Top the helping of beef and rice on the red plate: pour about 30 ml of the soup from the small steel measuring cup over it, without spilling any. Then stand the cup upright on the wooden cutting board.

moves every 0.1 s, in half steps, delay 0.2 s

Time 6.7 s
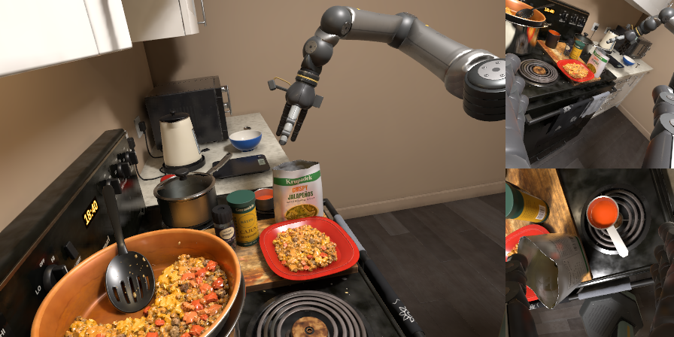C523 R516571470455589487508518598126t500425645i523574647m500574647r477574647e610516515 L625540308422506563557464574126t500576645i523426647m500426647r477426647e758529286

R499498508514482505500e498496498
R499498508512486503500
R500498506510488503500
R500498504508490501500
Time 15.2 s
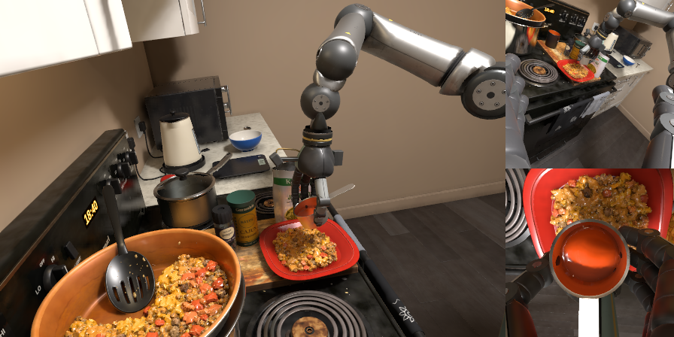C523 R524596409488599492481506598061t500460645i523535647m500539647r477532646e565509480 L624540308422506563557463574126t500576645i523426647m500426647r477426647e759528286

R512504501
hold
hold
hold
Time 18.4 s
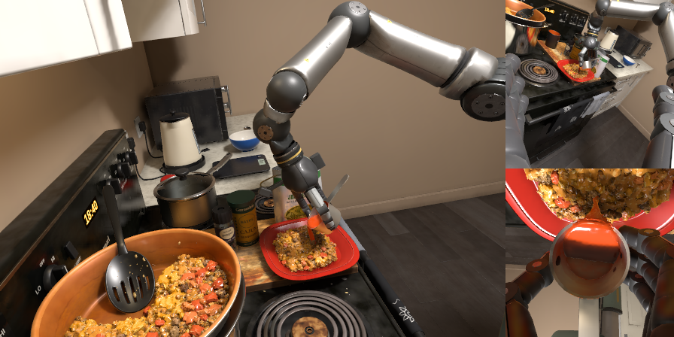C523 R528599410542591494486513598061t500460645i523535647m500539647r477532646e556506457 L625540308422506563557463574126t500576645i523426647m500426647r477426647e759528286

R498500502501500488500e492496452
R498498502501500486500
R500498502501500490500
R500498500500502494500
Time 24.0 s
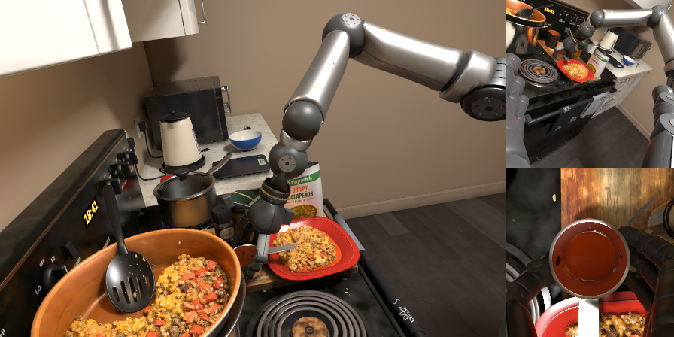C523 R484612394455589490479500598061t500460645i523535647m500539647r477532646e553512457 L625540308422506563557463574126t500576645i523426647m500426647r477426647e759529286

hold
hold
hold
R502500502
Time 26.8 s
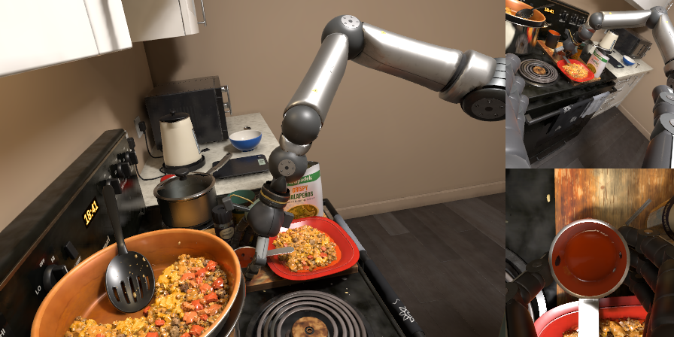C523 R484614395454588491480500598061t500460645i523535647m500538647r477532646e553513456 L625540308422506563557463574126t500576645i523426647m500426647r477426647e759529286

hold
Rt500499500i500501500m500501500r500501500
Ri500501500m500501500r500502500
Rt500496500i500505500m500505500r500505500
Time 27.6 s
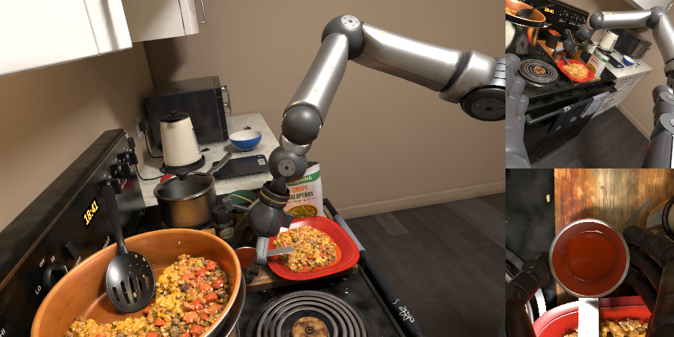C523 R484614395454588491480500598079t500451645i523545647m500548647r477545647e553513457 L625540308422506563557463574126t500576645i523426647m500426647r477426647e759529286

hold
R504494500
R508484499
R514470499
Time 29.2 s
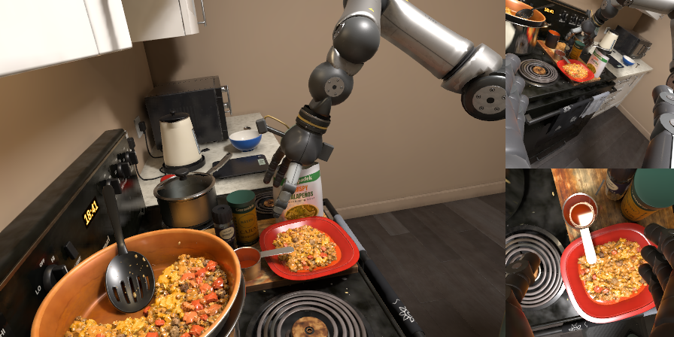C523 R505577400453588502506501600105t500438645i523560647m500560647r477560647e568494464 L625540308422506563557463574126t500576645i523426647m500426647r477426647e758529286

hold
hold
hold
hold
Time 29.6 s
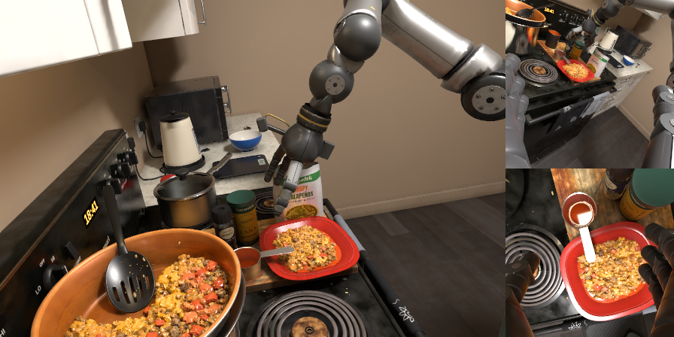C523 R505577400453588502506500600105t500437645i523560647m500560647r477560647e568493464 L625540308422506563557463574126t500576645i523426647m500426647r477426647e758529286

hold
hold
hold
hold
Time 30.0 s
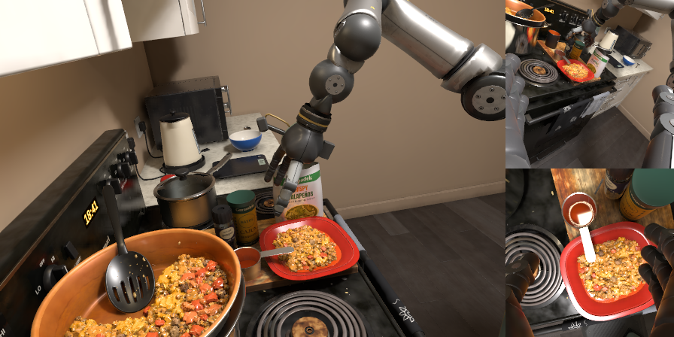C523 R505577400453588502506500600105t500437645i523560647m500560647r477560647e568493464 L625540308422506563557463574126t500576645i523426647m500426647r477426647e759529286

hold
hold
hold
hold
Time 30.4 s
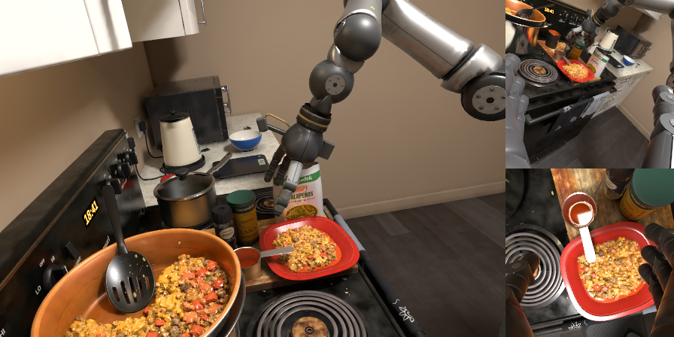C523 R505577400453588502506500600105t500437645i523560647m500560647r477560647e568493464 L625540308422506563557463574126t500576645i523426647m500426647r477426647e759529286

hold
hold
hold
hold
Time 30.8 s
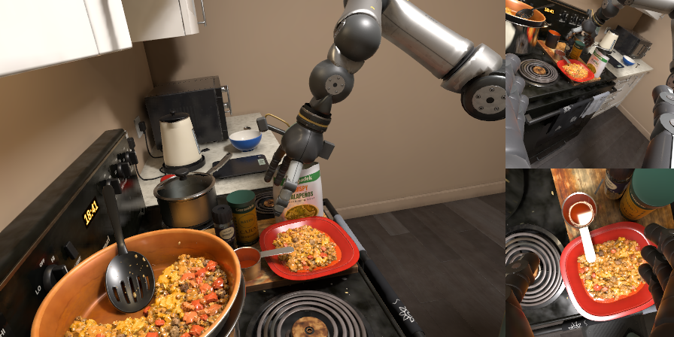C523 R505577400453588502506500600105t500437645i523560647m500560647r477560647e568493464 L625540308422506563557463574126t500576645i523426647m500426647r477426647e759529286

hold
hold
hold
hold
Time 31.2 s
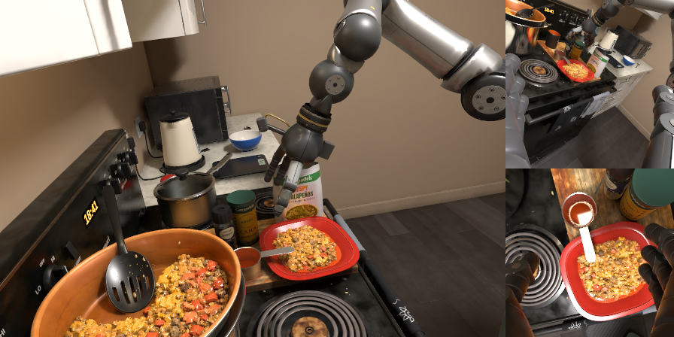C523 R505577400453588502506500600105t500437645i523560647m500560647r477560647e568493464 L625540308422506563557463574126t500576645i523426647m500426647r477426647e759529286

hold
hold
hold
hold
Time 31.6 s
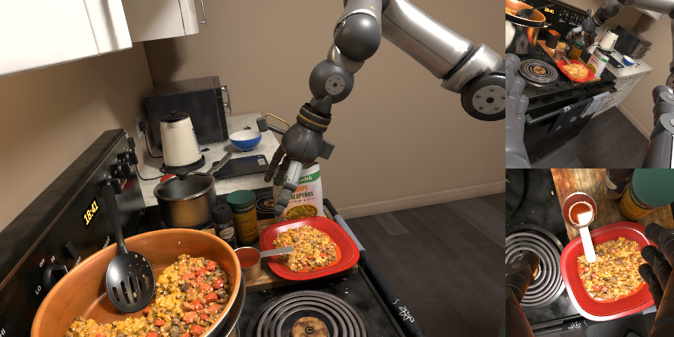C523 R505577400453588502506500600105t500437645i523560647m500560647r477560647e568493464 L625540308422506563557463574126t500576645i523426647m500426647r477426647e759529286

hold
hold
hold
hold
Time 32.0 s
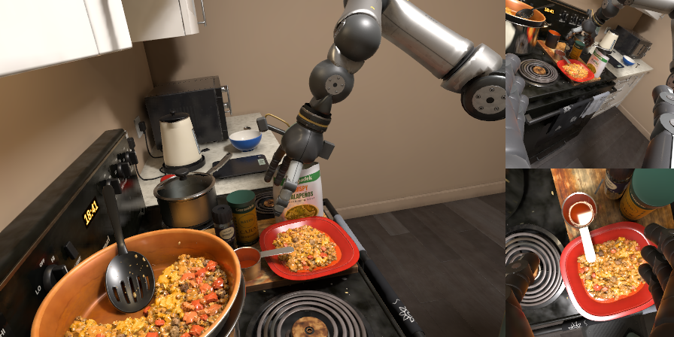C523 R505577400453588502506500600105t500437645i523560647m500560647r477560647e568493464 L625540308422506563557463574126t500576645i523426647m500426647r477426647e759529286

hold
hold
hold
hold
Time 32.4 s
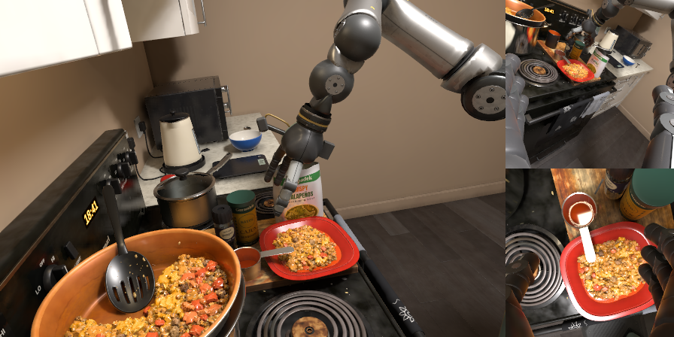C523 R505577400453588502506500600105t500437645i523560647m500560647r477560647e568493464 L625540308422506563557463574126t500576645i523426647m500426647r477426647e759529286

hold
hold
hold
hold
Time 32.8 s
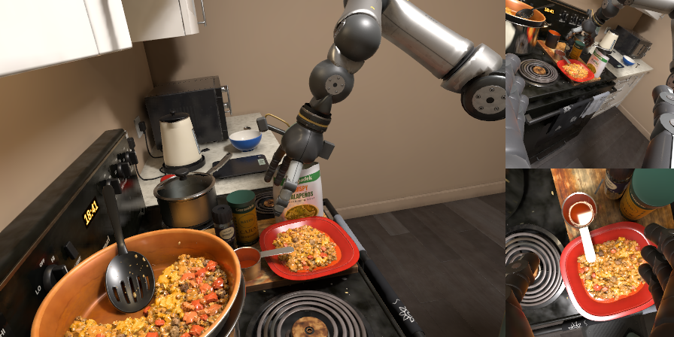C523 R505577400453588502506500600105t500437645i523560647m500560647r477560647e568493464 L625540308422506563557463574126t500576645i523426647m500426647r477426647e759529286

done
